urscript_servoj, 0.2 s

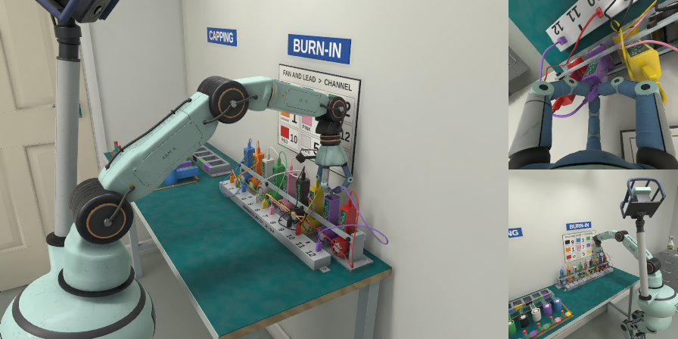R joints -2 39 58 -11 75 -25, 607 -17 171, -3 -17 -98, 86 50 -11, 13, tips 0 -14 132, 14 8 131, -10 8 132. Torso joints 208. Base. Camera -126 -873 683, 45 82 -37, 88 -48 -1
servoj([-0.0427, 0.6893, 1.0042, -0.1871, 1.3081, -0.4356])
rq_move(233)
set_thumb([0.000, -0.014, 0.132])
set_index([0.014, 0.008, 0.131])
set_middle([-0.010, 0.008, 0.132])
set_torso([0.208])
set_base([0.000, 0.000, 0.0000])

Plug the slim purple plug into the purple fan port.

servoj([-0.0584, 0.6501, 1.0725, -0.2436, 1.2480, -0.3810])
rq_move(255)
set_thumb([0.000, -0.010, 0.130])
set_index([0.011, 0.007, 0.130])
set_middle([-0.006, 0.003, 0.129])
